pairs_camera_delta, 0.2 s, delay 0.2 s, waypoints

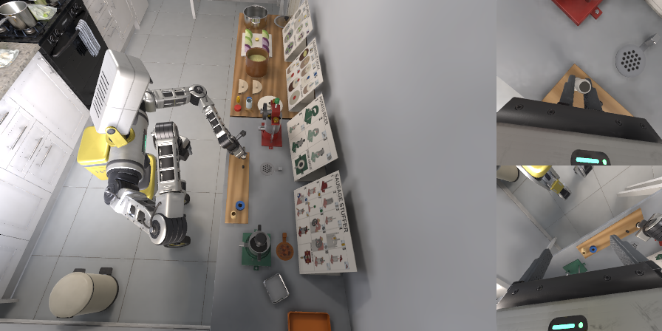R -261 -5 883, -3 47 88, 38 -81 45, 110. L -25 -76 1292, 41 21 89, 48 78 -41, 17. Base. Camera 1161, 3 -48 -88

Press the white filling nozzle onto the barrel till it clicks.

R: position x=+0 y=+1 z=+0 | L: position x=+1 y=-10 z=-18 rotation rx=-0.1 ry=+0.4 rz=+0.5 grip=-17 | base forward=+1 left=+0 turn_left=+0.0
